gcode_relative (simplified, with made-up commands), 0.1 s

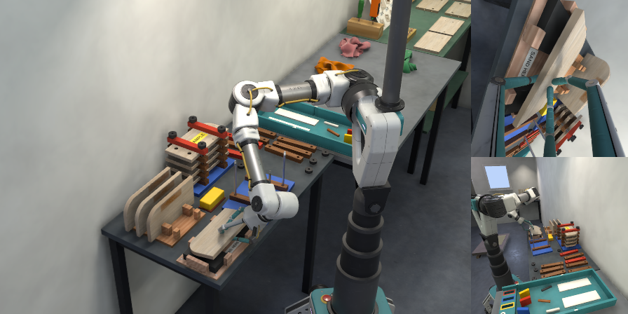R 493 43 69, 56 -44 -71, 55 -44 71, 18, tips 0 -23 196, 9 7 194, -10 7 193. Base. Camera 608 1574 1437, -8 -82 -57, -100 10 0

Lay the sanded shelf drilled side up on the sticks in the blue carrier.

G91 G1 X0.3 Y-0.2 Z2.4 A0.0 B0.0 C0.0 S0.0
M100 (thumb) 0.0 -6.3 3.3
M100 (index) 7.6 4.7 4.9
M100 (middle) -8.1 4.4 5.9
